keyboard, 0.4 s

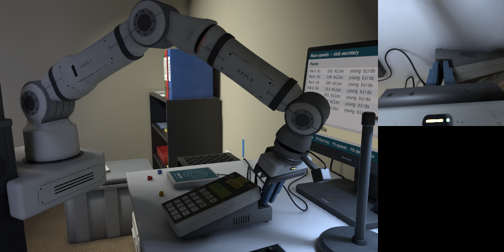R 171 289 671, -23 90 37, -85 -1 -52, 10. Camera 351, 0 18 98, 100 2 0

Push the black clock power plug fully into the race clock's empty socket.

> d1 f2 z15
